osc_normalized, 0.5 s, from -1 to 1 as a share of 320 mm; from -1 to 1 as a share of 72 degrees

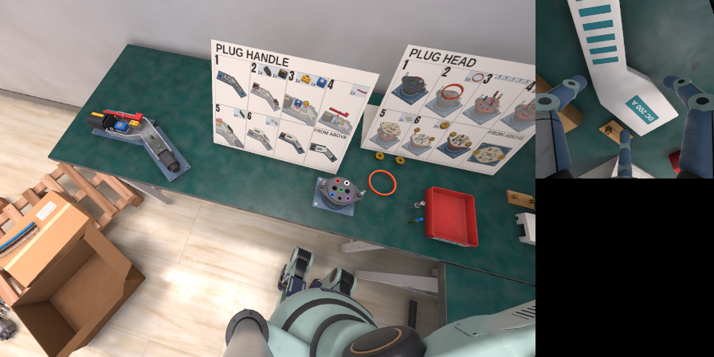R 466 -463 40, 0 0 -100, -51 86 0, 118, tips 0 -67 147, 58 33 146, -58 34 147. Base. Camera 27 235 642, 32 16 -93, 45 -90 0

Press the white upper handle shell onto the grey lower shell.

[-0.001, 0.000, -0.049, 0.000, 0.000, 0.000, -0.63, 0.000, 0.011, 0.001, -0.009, -0.007, 0.001, 0.008, -0.005, 0.001, 0.000, 0.000, 0.000]
